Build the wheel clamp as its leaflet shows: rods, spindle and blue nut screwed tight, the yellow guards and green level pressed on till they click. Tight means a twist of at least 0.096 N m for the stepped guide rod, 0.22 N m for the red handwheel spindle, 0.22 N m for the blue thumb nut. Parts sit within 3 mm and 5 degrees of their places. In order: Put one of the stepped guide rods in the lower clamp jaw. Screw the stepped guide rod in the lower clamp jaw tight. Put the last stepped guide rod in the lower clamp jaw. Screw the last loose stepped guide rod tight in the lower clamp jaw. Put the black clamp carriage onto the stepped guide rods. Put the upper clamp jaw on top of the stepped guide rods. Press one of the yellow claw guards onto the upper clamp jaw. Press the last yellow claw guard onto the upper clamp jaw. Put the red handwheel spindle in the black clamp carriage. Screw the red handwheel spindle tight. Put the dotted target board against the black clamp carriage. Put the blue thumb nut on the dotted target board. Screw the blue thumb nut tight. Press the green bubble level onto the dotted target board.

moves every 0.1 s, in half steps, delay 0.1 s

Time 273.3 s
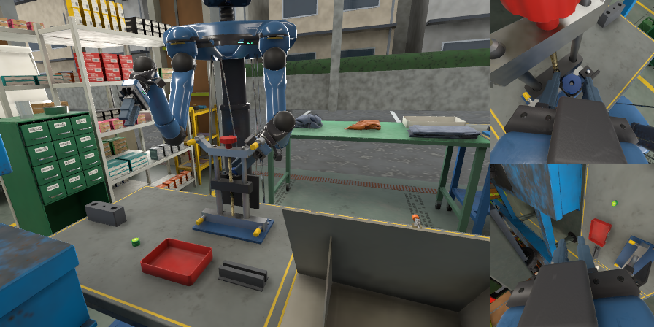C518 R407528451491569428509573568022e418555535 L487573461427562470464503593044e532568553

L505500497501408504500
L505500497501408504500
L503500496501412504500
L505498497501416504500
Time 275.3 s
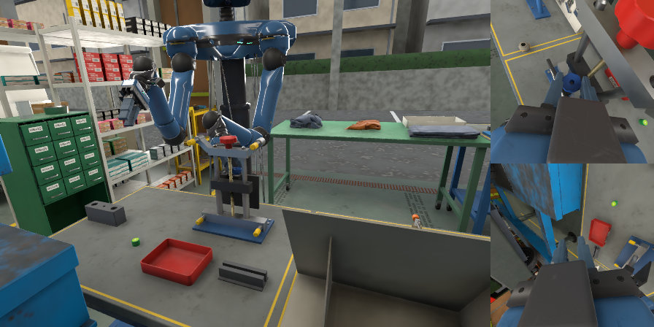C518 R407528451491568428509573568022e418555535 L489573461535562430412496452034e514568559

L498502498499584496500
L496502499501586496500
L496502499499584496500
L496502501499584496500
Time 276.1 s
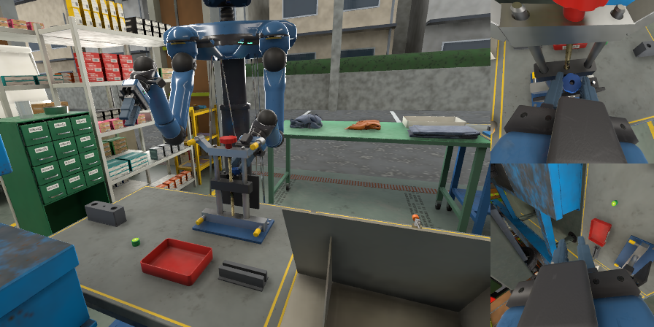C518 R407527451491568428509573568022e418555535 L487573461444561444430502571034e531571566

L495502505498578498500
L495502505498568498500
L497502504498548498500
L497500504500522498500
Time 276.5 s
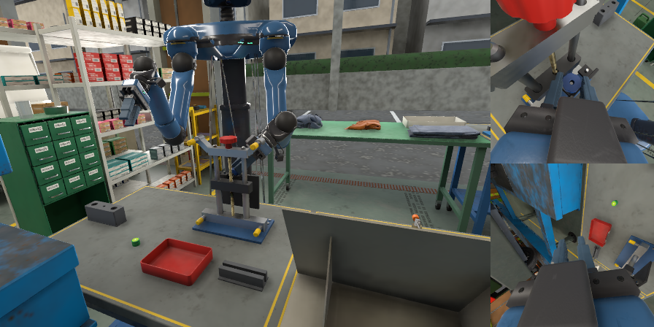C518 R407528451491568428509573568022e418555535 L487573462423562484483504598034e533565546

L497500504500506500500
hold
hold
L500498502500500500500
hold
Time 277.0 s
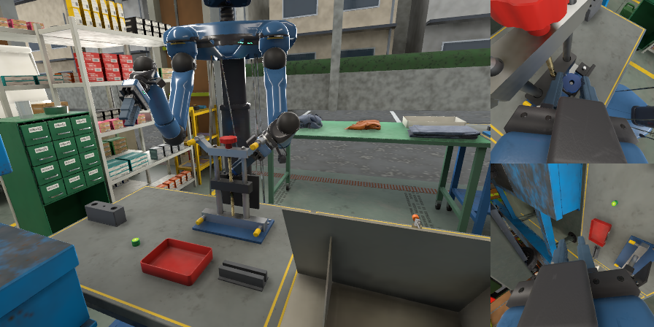C518 R407528451491568428509573568022e418555535 L487573462422562491492505600034e533563542

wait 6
L500498502500500500514
L500498502500500500510
hold
hold
hold
hold
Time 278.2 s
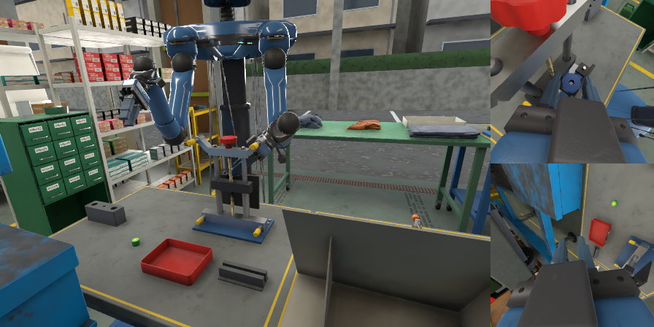C518 R407528451491568428509573568022e418555535 L487573462422562491492505600044e533563542

L500500498500494500500
L498502498502472500500
L498502500502448502500
L498500500501432504500
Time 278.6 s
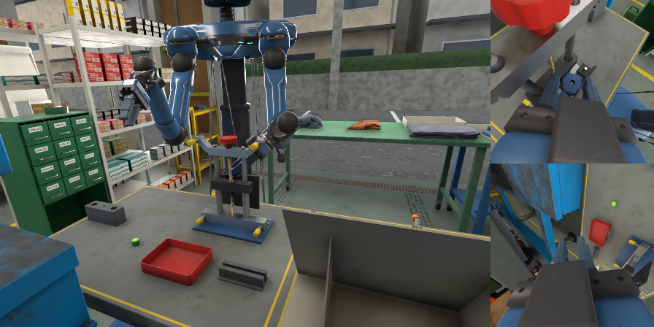C518 R407528451491569428509573568022e418555535 L487573461423562485483504599044e533565545

L500498498501420504500
L503500496502412502500
L505500497502408502500
L505500497501410504500
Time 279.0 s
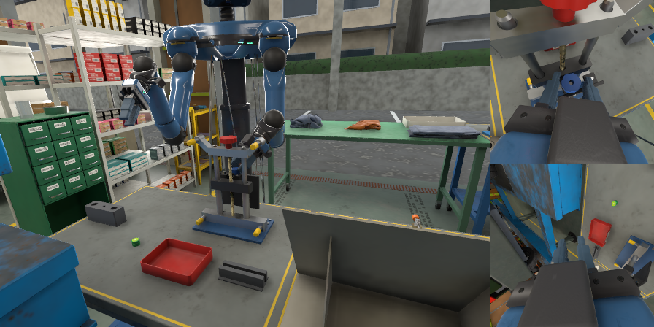C518 R407527451491568428509573568022e418555535 L487573461443562445432502573044e531571565

L503500496499414504500
L504500499499414504500
L506500499501412504500
L506498499501412504500
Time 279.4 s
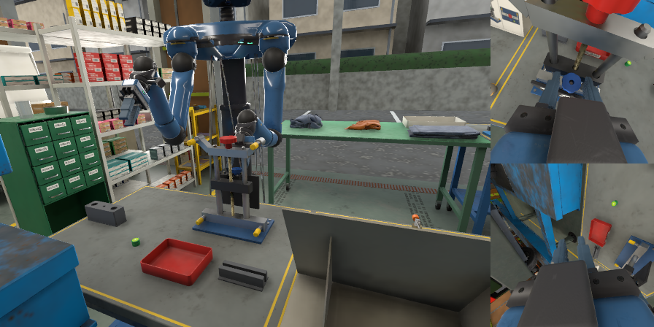C518 R407527451491568428509573568022e418555535 L488573461487561422401499515044e528572571

L504498499502414502500
L504498501502422502500
L506498503502430502500
L504498503502450502460
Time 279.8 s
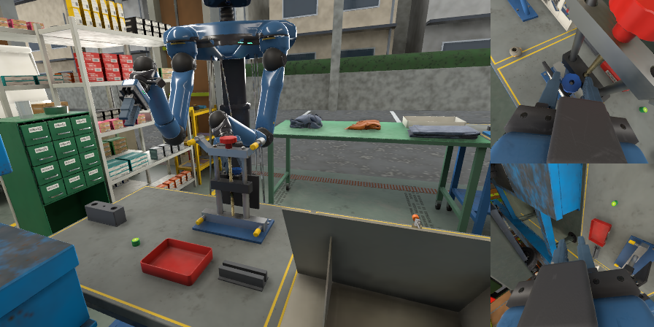C518 R407528451491568428509573568022e418555535 L489573461534562429411496454044e515568560

L502498502500478502460
L502500502500496500460
hold
L500500500500500500460
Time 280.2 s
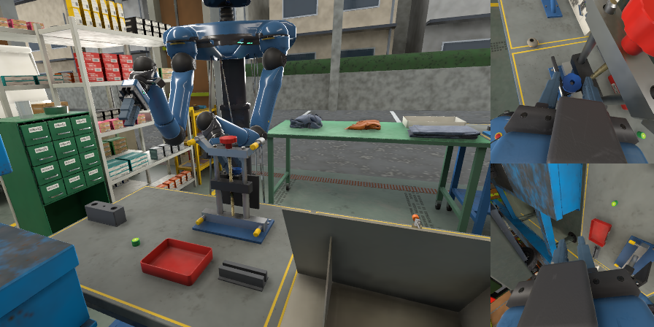C518 R407528451491568428509573568022e418555535 L489573461548562438424495435040e509565554

hold
L502500500500514500500
L500500500500538498500
L500500498500560498500
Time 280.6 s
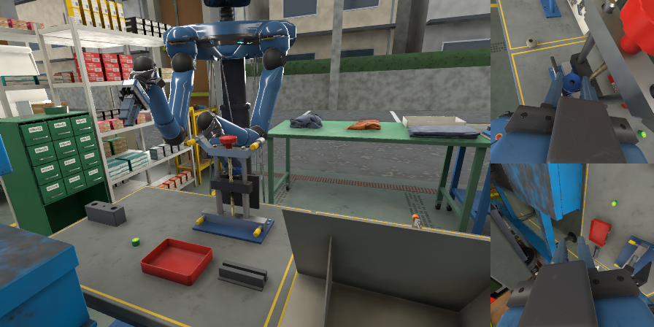C518 R407528451491568428509573568022e418555535 L489573461546562436421495439035e510565555

L498502498501574496500
L498502498499580496500
L498502500499584496500
L496502499499586496500
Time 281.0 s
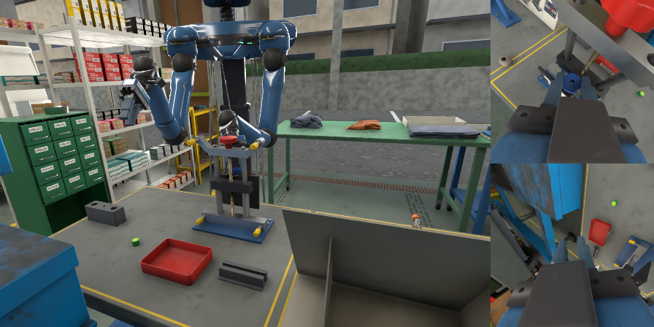C518 R407527452491568428509573568022e418555535 L489573461515561422402497479035e523571567

L496502501499584496500
L496502501499582496500
L496502501499588496500
L495502503499592496500
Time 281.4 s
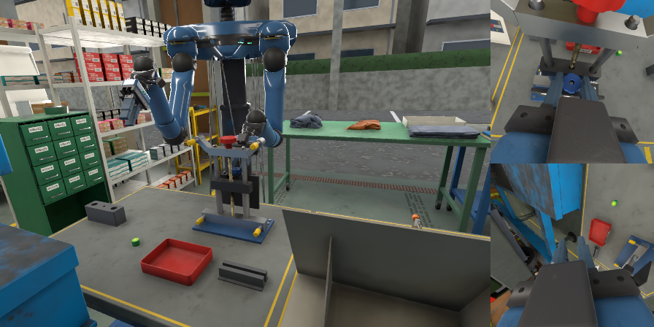C518 R407527451491568428509573568022e418555535 L488573461461561431413500549035e530572571

L495502503499590496500
L495502505499584496500
L497502506498574498500
L497502506498562498500
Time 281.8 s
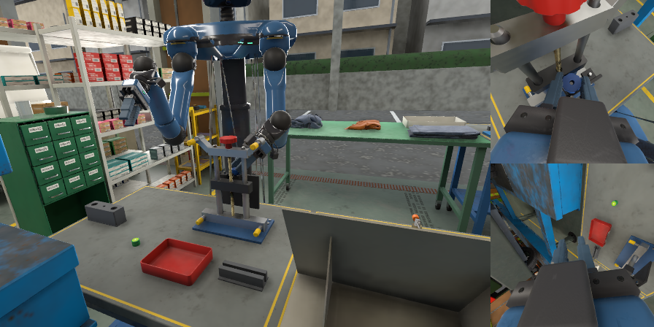C518 R407528451491568428509573568022e418555535 L487573461430562464456503590035e532568553

L497500504500538498500
hold
L497500504500502500500
hold
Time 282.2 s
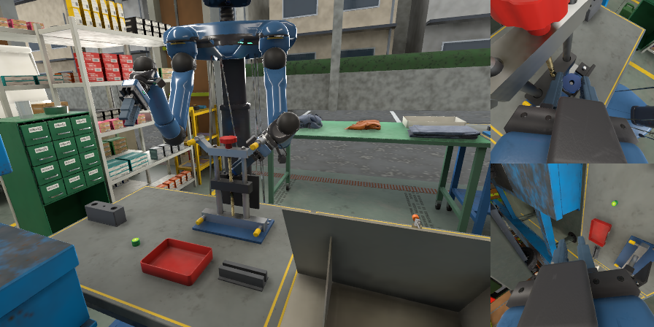C518 R407528451491568428509573568022e418555535 L487573462422562491492504600035e533563542

L500498502500500500500
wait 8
L500498502500500500514
L500498502500500500509
hold
hold
hold
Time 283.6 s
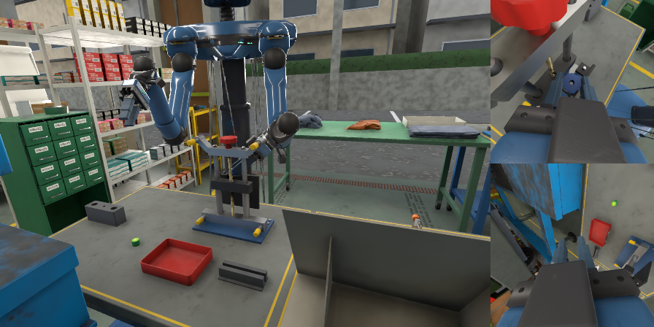C518 R407528451491568428509573568022e418555535 L487573462422562491493505600035e533563542

hold
hold
L500500498
L500500498500486500500
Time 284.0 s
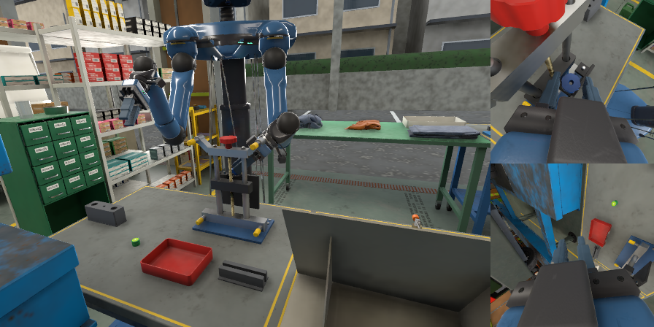C518 R407528451491568428509573568022e418555535 L487573462422562491493505600044e533563542

L498500500502462500500
L498502500502440502500
L500500498501426504500
L502500498501416504500
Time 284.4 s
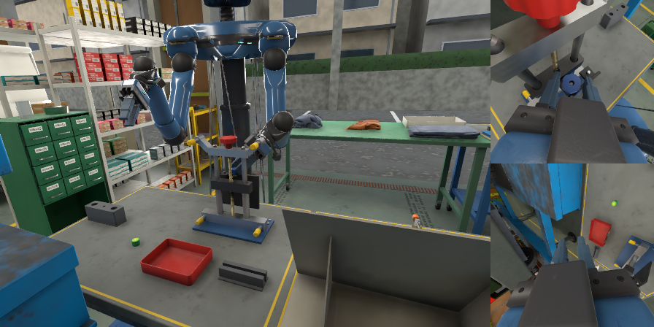C518 R407528451491568428509573568022e418555535 L487573461429562467460503592044e532567552

L503500496502408502500
L503500496501408504500
L505500497501412504500
L504500499501416504500
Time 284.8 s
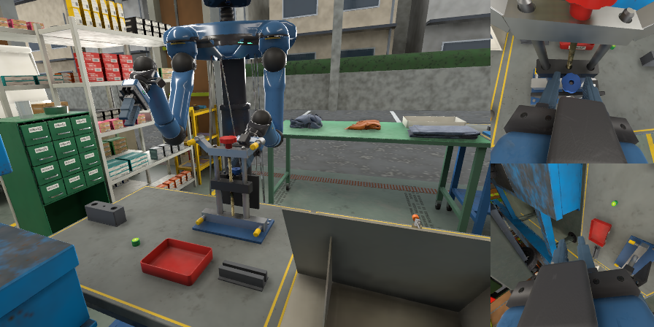C518 R407527451491568428509573568022e418555535 L488574461463561430412500547044e530572570

L504500499499414504500
L506500499502412502500
L506498499502414502500
L504498499501416504500
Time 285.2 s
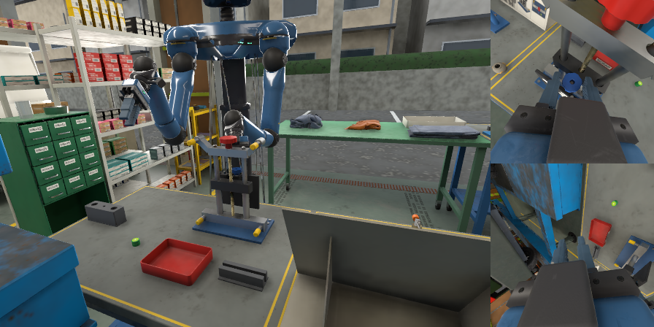C518 R407527451491568428509573568022e418555535 L489574461511562422401497484044e524571568

L504498501501424504500
L504498503502436502460
L504498503500462500460
L502498502500486500460
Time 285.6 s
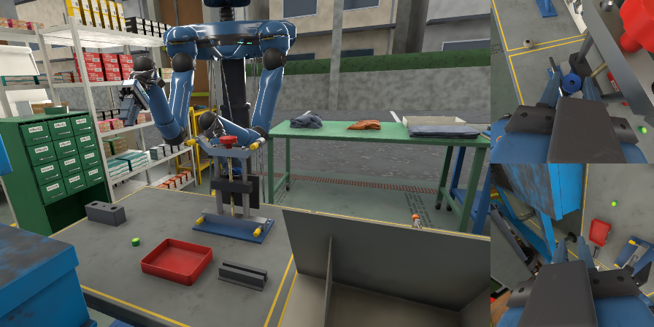C518 R407528451491568428509573568022e418555535 L489573461547562437422495437044e511566556

hold
hold
L502500500500500500465
L502500500500504500500
